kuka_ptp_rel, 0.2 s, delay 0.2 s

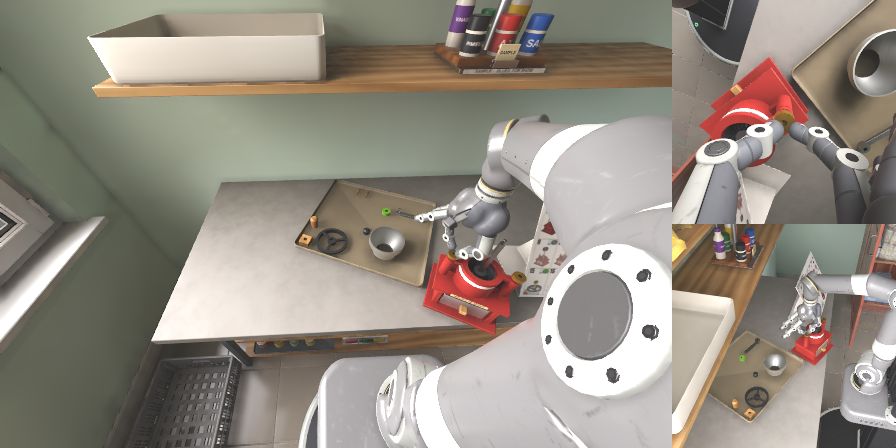R joints 20 -10 -6 122 -25 80 -72, 371 -166 1021, 0 -1 -100, 92 39 0, 5, tips 0 -12 176, 30 121 160, 0 16 177, -30 120 161. Torso joints 635. Base. Camera 19 153 1504, 68 -3 -73, -4 -100 0

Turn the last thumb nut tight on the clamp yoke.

PTP_REL {A1 1.87, A2 0.02, A3 1.80, A4 0.04, A5 0.40, A6 -0.26, A7 21.67}
GRIP(0.0)
SET_index({index_x 0.0, index_y -5.1, index_z 3.6})
SET_ring({ring_x 0.0, ring_y -4.3, ring_z 2.8})
